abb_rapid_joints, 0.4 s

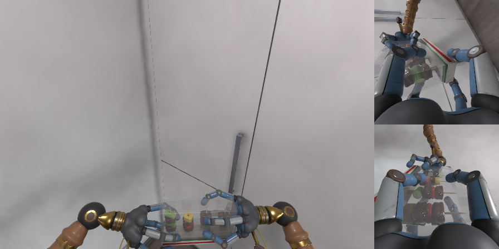R joints 87 26 -87 116 114 -79 -20, 520 -92 226, 0 100 1, 71 0 71, 76, tips 0 -49 178, 46 -2 178, -2 46 177, -48 0 177. L joints 76 41 -95 122 96 -67 -8, 520 31 152, 0 -92 -40, -71 28 -65, 81, tips 0 49 179, 49 1 179, -1 -51 179, -50 0 179. Torso joints 349. Base. Head -3 26. Camera 128 -5 785, 90 -5 -44, -5 -100 0
T_ROB_R: MoveAbsJ [87.0,26.2,-86.6,116.3,114.2,-78.7,-19.8], vmax, fine, tool0;
T_ROB_R: g_MoveTo 75.8;
T_ROB_R: Set_thumb [0.0,-49.0,178.0];
T_ROB_R: Set_index [46.0,-2.1,177.7];
T_ROB_R: Set_middle [-2.1,46.4,177.4];
T_ROB_R: Set_ring [-47.7,-0.4,177.5];
T_ROB_L: MoveAbsJ [76.4,41.3,-94.5,121.9,96.0,-66.5,-7.9], vmax, fine, tool0;
T_ROB_L: g_MoveTo 80.5;
T_ROB_L: Set_thumb [0.0,49.4,179.3];
T_ROB_L: Set_index [49.2,0.5,178.8];
T_ROB_L: Set_middle [-0.9,-50.7,179.4];
T_ROB_L: Set_ring [-49.7,0.4,178.9];
Set_torso [348.6];
Set_base [0.0,0.0,0.0];
Set_head [-2.9,25.9];

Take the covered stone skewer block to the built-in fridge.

T_ROB_R: MoveAbsJ [87.1,26.0,-86.6,116.3,114.4,-78.7,-19.9], vmax, fine, tool0;
T_ROB_R: g_MoveTo 60.6;
T_ROB_R: Set_thumb [-2.0,-19.0,165.1];
T_ROB_R: Set_index [10.0,20.8,158.7];
T_ROB_R: Set_middle [21.0,9.4,158.3];
T_ROB_R: Set_ring [-8.7,-20.4,156.5];
T_ROB_L: MoveAbsJ [76.4,41.4,-94.6,121.9,95.9,-66.5,-7.9], vmax, fine, tool0;
T_ROB_L: g_MoveTo 97.8;
T_ROB_L: Set_thumb [0.0,60.9,179.3];
T_ROB_L: Set_index [60.8,0.1,179.0];
T_ROB_L: Set_middle [-0.2,-61.4,179.6];
T_ROB_L: Set_ring [-60.9,0.1,179.2];
Set_base [-0.2,0.2,0.0];
